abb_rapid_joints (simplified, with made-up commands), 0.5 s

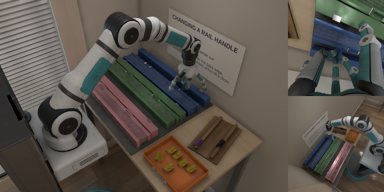R joints -4 46 79 2 53 -54, 705 46 70, 3 2 -100, 55 83 4, 1, tips 0 -8 146, 91 -30 145, 5 6 147, -6 7 147, -89 -29 145. Torso joints 749. Base. Camera -37 -654 942, 41 60 -68, 81 -58 -3
MoveAbsJ [-3.5,46.2,78.7,1.6,53.1,-53.8], v10, fine, tool0;
g_MoveTo 1.3;
Set_thumb [0.0,-8.3,145.8];
Set_index [90.7,-29.8,144.8];
Set_middle [5.4,6.3,147.3];
Set_ring [-6.4,6.7,146.8];
Set_little [-89.2,-28.6,144.9];
Set_torso [749.2];
Set_base [0.0,0.0,0.0];

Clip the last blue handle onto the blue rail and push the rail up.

MoveAbsJ [-14.5,49.3,73.1,0.5,54.2,-22.7], v300, fine, tool0;
g_MoveTo 0.0;
Set_thumb [0.0,0.7,140.8];
Set_index [90.4,-29.8,144.9];
Set_middle [-3.8,-4.9,138.2];
Set_ring [3.6,-4.4,137.8];
Set_little [-89.2,-28.5,145.0];
